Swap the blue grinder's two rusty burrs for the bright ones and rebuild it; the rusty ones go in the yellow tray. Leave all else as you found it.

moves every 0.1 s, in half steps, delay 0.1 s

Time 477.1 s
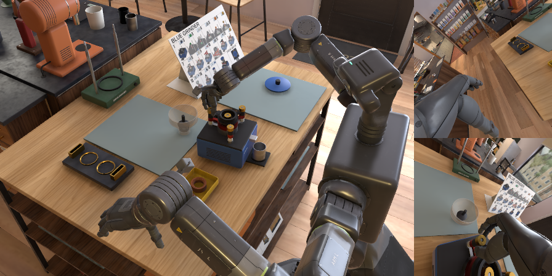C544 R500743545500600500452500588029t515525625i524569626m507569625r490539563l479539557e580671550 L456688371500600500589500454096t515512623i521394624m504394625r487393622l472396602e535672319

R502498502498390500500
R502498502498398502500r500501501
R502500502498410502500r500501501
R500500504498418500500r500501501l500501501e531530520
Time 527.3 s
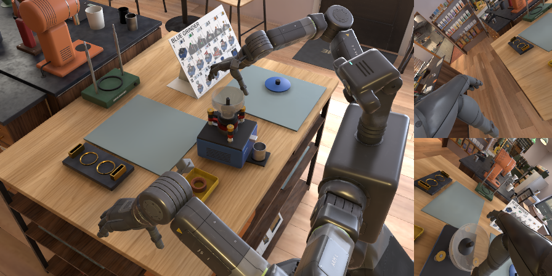C544 R516713539500600500424500565096t515472613i521621614m504621616r487622612l472615594e606667559 L456688371500600500589500454096t515512623i521394624m504394625r487393622l472396602e535673319

R556520588500520500500i500488507m500488507r500488507l500490507
R561532596500522500500t500504502i500488506m500488505r500488505l500491505
R560540594500522500500t500503502i500490504m500488503r500489503l500490505
R558548592500522500500t500506503i500490502m499490501r500490501e563544514
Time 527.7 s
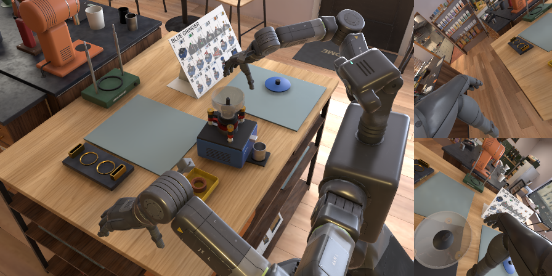C544 R529720559500600500435500576096t515483620i521604625m505603625r487603622l472598606e621676564 L456688371500600500589500454096t515512623i521394624m504394625r487393622l472396602e535673319

R558552590500522500500t500508504i500491501m499489501r500489500l500497501e559540508
R556556588500522500500t500512503i500489500m500488500r500488500l500495502
R556556588500522498500t500511502i500488500m500488500r500488500l500491502
R556558588502522498500t500512501i500488500m500488500r500488500l500486502
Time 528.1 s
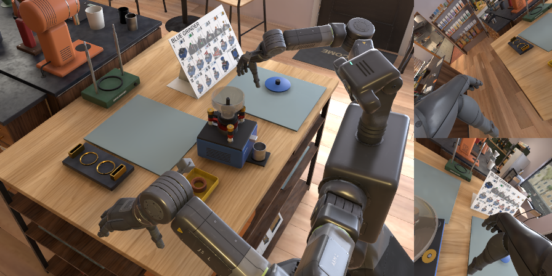C544 R540730576500600499447500585079t515494625i521589625m504589625r487589622l472590609e632684565 L456688371500600500589500454096t515512623i521394624m504394625r487393622l472396602e535673319

R556558590502522500500t500509499i500487500m500488500r500488500l500487500
R556558588500522500500t500507499i500488500m500488500r500489500l500491500
R556558588500522500500t500510500i500495500m500495500r500495500l500496500
R556556586500522500500t500512500i500496500m500496500r500496500
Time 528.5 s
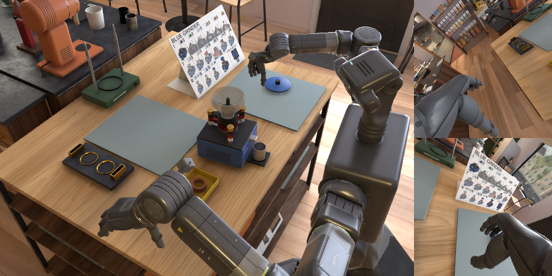C544 R551742594500600499460501592054t515506624i521575625m504575625r487575622l472576609e640692565 L457688371500600500589500454096t515512623i521394624m504394625r487393622l472396602e535673319

R556556588502522500500t500512500
R556556588502522500500t500506500i500499500m500499500
R554556589502522500500t501509499i500494499m500496499
R554556587500522500500t500502500i500499500m500499500
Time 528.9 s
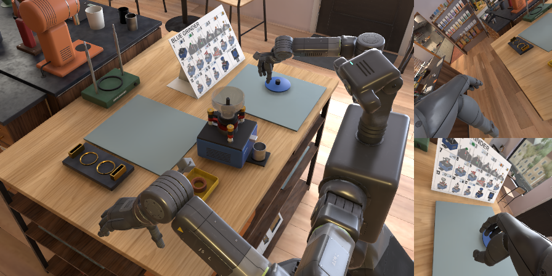C544 R561752609500600500472500596041t515517625i521573625m504573625r487573622l472575609e644696565 L457688371500600500589500454096t515512623i521394624m504394625r487393622l472396602e535673319

R556556588500522500500t500507499i500497500m500498500
R556556588502522500500t499500500i500502500m500502500
R554556587502522500500i500502500m500501500
R549552579502520500500t500498500
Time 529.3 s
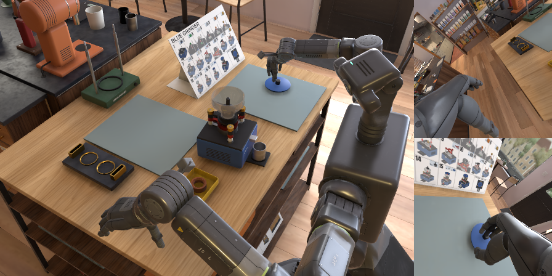C544 R572764627500600500487500599035t515522624i521571625m504572625r487573622l472575609e644698565 L457688371500600500589500454096t515512623i521394624m504394625r487393622l472396602e535673319

R543546569502518500500
R534534556502514500500
R523524541500510500500
R513512521500506500500
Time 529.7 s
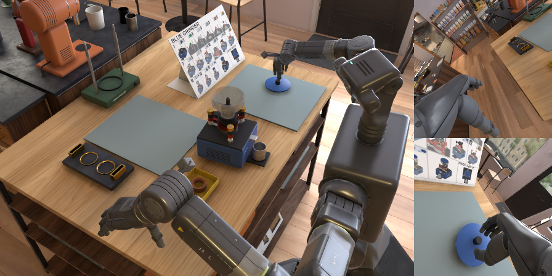C544 R581773641500600500499500600037t515521624i521573625m504573625r487573622l472575609e638700566 L457688372500600500589500454096t515512623i521394624m504394625r487393622l472396602e535673319

hold
hold
hold
hold
hold
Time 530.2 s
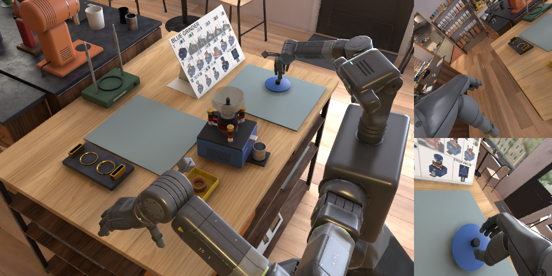C544 R581773642500600500500500600037t515521624i521573625m504573625r487573622l472575609e637700567 L457688372500600500589500454096t515512623i521394624m504394625r487393622l472396602e535673319

R496498498
hold
hold
hold
R500518500
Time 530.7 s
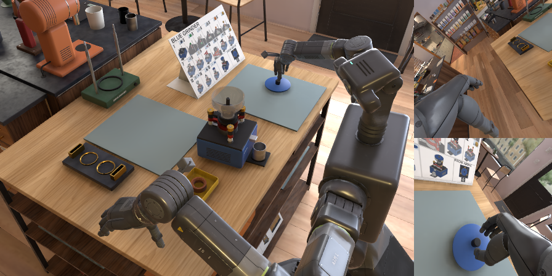C544 R581773641500600500500500600037t515521624i521573625m504573625r487573622l472575609e637700567 L457688372500600500589500454096t515512623i521394624m504394625r487393622l472396602e535673319

R502536500
R502540500
R500532500
R498516500
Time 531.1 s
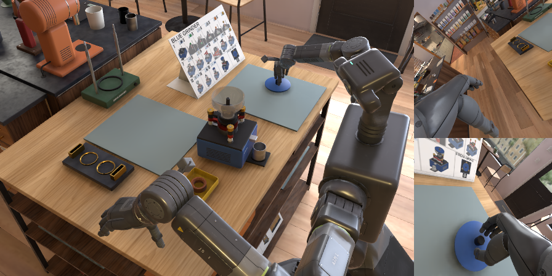C544 R581780641500600500500500600037t515521624i521573625m504573625r487573622l472575609e635702567 L457688372500600500589500454096t515512623i521394624m504394625r487393622l472396602e535673319

hold
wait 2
Rt500504500i500496500m500495500r500495500l500496500
hold
Rt500504500i500496500m500495500r500495500l500496500
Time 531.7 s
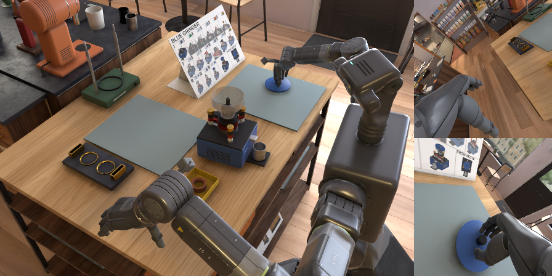C544 R581781641500600500500500600035t515521624i521572625m504571625r487572622l472574610e634702567 L457688372500600500589500454096t515512623i521394624m504394625r487393622l472396602e535673319

Rt500503500i500496500m500495500r500495500l500495500
Rt500503500i500496500m500495500r500495500l500495500
R500500500500498500500t500503500i500496500m500495500r500495500l500495500
R500500500500500500500t500503500i500496500m500495500r500495500l500494500
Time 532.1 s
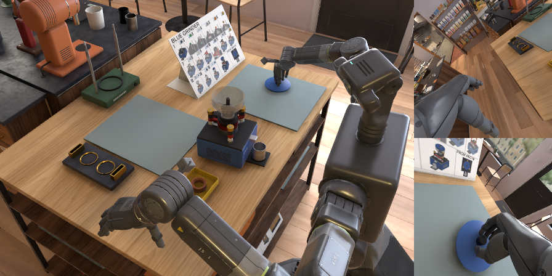C544 R581781641500600500500500600023t515526624i521566625m504564625r487564622l472567610e634702567 L457688372500600500589500454096t515512623i521394624m504394625r487393622l472396602e535673319

Rt500503500i500496500m500499500r500495500l500494500
Rt500503500i500495500m500501499r500495500l500494500
R498498498500498500500t500501500i500499500
R498492498500500500500t501509498i500495498m500496499
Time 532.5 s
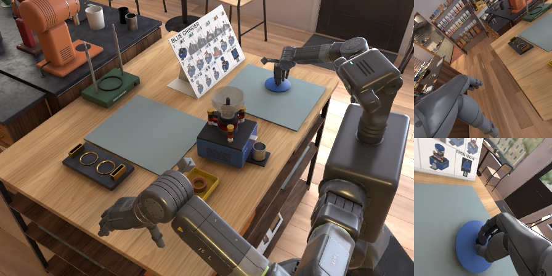C544 R581781642500600500500500600019t515529624i521562626m504563625r487559622l472561610e634702567 L457688372500600500589500454096t515512623i521394624m504394625r487393622l472396602e535673319

R498482498t502519494i499490496m500493498
R496462494500496500500t501515495i499492497
R489444483500490500500t501516495i499491497
R475434460500486500500t501518494i499489496m501494498
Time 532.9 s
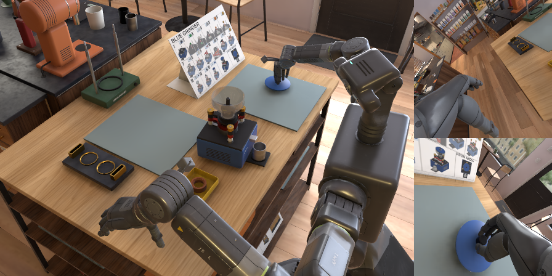C544 R581778641500600500499500600015t516531624i521562625m503561625r487557622l472559610e636701567 L457688372500600500589500454096t515512623i521394624m504394625r487393622l472396602e535673319

R462432438500484500500t502520493i499487496m501493498
R453432425500482500500t502523491i500486495m501492497
R449432419500480500500t502524491i500485495
R446432417500480500500m501491496
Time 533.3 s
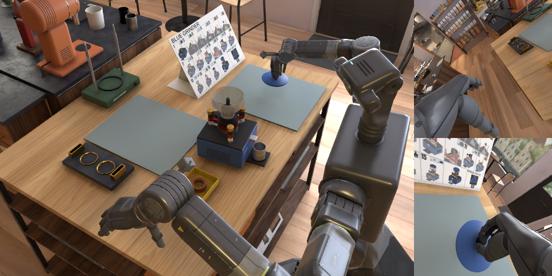C544 R573764629500600500487500599015t515532623i521562625m504561625r487557622l472559610e644699565 L457688371500600500589500454096t515512623i521394624m504394625r487393622l472396602e535673319

R446432417500480500500t502523491
R446432417498480500500
R449432419498480500500
R446432417498480500500
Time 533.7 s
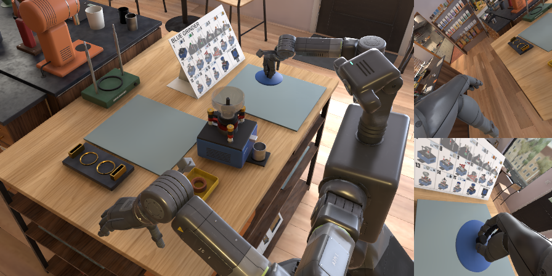C544 R563750613500600501474499596014t515532623i522562625m504562625r487557622l472559610e645698564 L457688371500600500589500454096t515512623i521394624m504394625r487393622l472396602e535673319

R446432417498478500500
R446432417498478500500e476476504
R449432419500480500500e470468504
R449432419500480498500e464470506
